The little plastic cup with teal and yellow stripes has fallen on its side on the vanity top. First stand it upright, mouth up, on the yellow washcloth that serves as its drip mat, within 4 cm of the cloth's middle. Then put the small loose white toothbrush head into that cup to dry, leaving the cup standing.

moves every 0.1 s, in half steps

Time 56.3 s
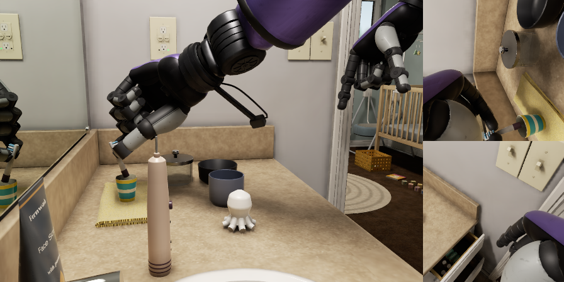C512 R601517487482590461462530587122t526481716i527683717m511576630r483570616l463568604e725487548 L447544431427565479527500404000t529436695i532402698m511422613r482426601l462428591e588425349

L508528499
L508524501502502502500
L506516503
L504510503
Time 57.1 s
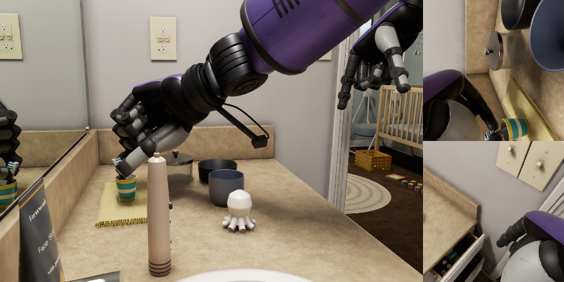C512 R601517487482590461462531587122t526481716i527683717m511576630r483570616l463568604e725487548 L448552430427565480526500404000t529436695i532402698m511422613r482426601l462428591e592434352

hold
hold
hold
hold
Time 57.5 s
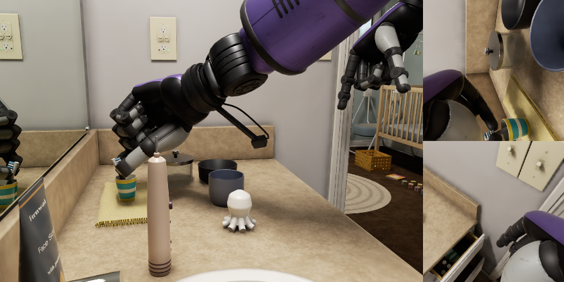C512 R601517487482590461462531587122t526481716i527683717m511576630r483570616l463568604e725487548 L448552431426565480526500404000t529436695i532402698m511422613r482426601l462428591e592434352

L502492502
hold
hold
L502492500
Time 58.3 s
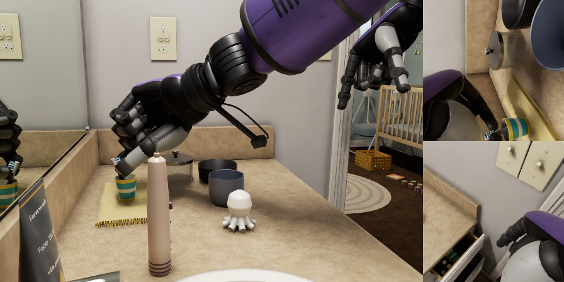C512 R601517487482590461462531587122t526481716i527683717m511576630r483570616l463568604e725487548 L448552431426565480526500404000t529436695i532402698m511422613r482426601l462428591e592434352

Lt500501500i500499500l500500501
Lt500503500i500497500l500501500
Lt500504500i500496500l501501500
Lt500507500i499492500m500501503r500501503l501501502
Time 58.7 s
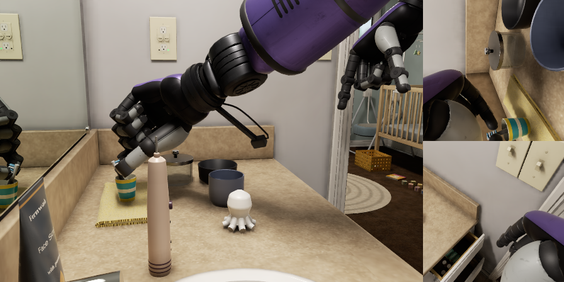C512 R601517487482590461462531587122t526481716i527683717m511576630r483570616l463568604e725487548 L448552431426565480526500404002t529439696i531399698m511422613r482426600l461429591e592434352

Li499492500m500501509l502503505
Lt501503500m500502512r501505507l502504506
Lt501501500m500500510r501504507l502503505
Lm500500504r500503506l501500503
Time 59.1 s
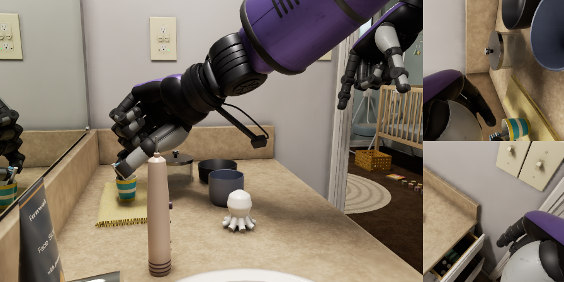C512 R601517487482590461462531587122t526481716i527683717m511576630r483570616l463568604e725487548 L448552431426565480526500404011t529444696i530391698m511424625r483430608l463433598e592434352

Lm499500504l501500503
Lr500500504l500500503
L506486503t500504500i499497499m500500503l500500503
L512474504r500499503l500500503
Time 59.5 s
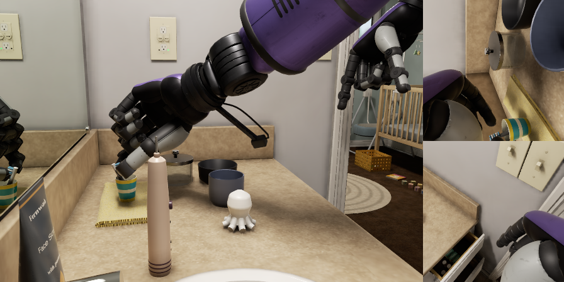C512 R601517487482590461462531587122t526481716i527683717m511576630r483570616l463568604e725487548 L448552431426565480526500403012t529445696i530390698m511424629r483431613l463433602e592434351

L519460505t500507500i499494500r499499502l501499502e483472507
L527446508i499495500l501499502e474450496
L535432510t499505500i499494500e472436487
L545422511t499505502i499495501r500500501e470420485
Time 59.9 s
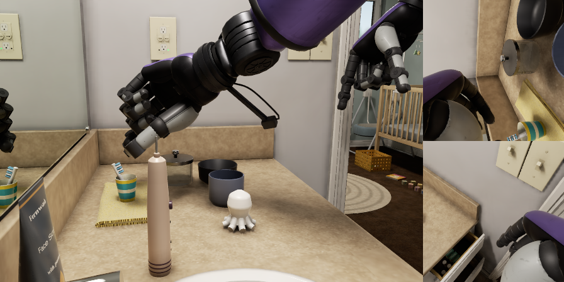C512 R601517487482590460462531587122t526481716i527683717m511576630r483570616l463568604e725487548 L453540433425563481526502403022t529452695i529383698m511424630r482430615l463432604e588423342

L551418510t499505506i499496506
L553420509t496508510i499498506
L551428510t498504508i498493511
L545438511t496507511i499498508
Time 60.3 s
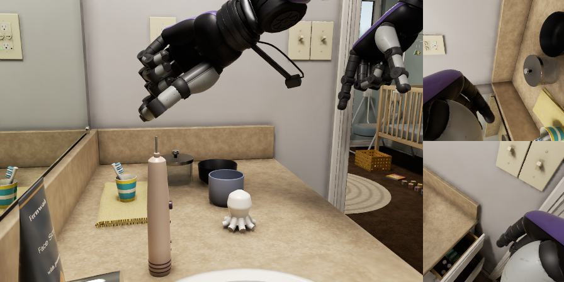C512 R601517487482590460462531587122t526481716i527683717m511576630r483570616l463568604e725487548 L464521435425563481526502403034t526461705i527377706m511424630r482430616l463432605e585406331

L533460507t500504507
L517484505497498495500i500498503
L504498501
L502502500t501500500
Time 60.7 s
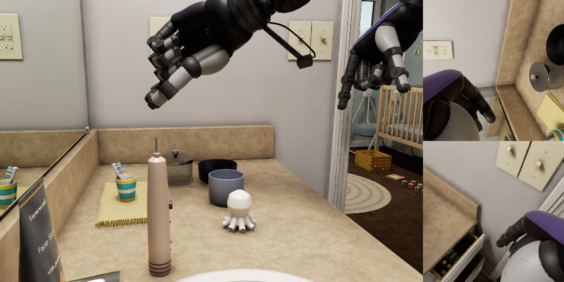C512 R601517487482590461462531587122t526481716i527683717m511576630r483570616l463568604e725487548 L468516436426564480526501404040t526464713i527373713m511424630r482430616l463432605e584399330

Li500499501
Lt501498499
Lt500500499
L506498499t500501500
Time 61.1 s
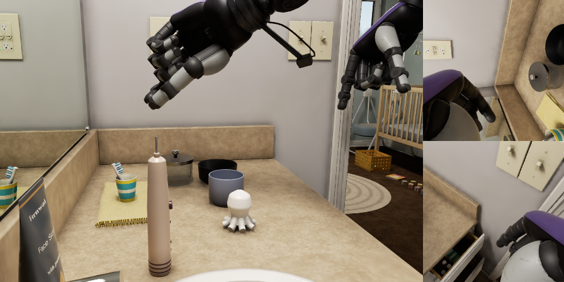C512 R601517487482590461462531587122t526481716i527683717m511576630r483570616l463568604e725487548 L468516436426565480527500404039t527463712i527372714m511424630r482430616l463432605e583398331

Le495504519
hold
hold
hold
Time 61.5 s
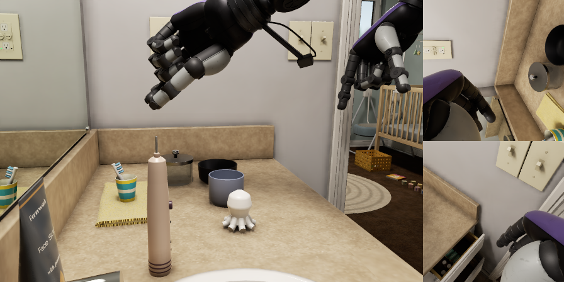C512 R601517487482590461462531587122t526481716i527683717m511576630r483570616l463568604e725487548 L468516436426565480527500404041t527465713i527372714m511424630r482430616l463432605e583397331

hold
hold
hold
hold
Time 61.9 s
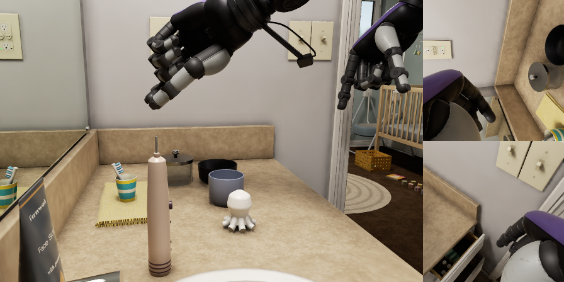C512 R601517487482590461462531587122t526481716i527683717m511576630r483570616l463568604e725487548 L468516436426565480527500404041t527465713i527372714m511424630r482430616l463432605e583397331

hold
hold
hold
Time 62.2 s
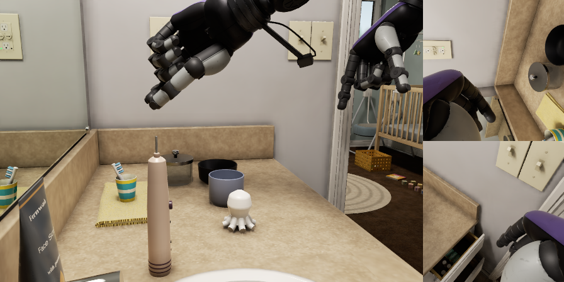C512 R601517487482590461462531587122t526481716i527683717m511576630r483570616l463568604e725487548 L468516436426565480527500404041t527465713i527372714m511424630r482430616l463432605e583397331

hold
hold
hold
hold
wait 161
done
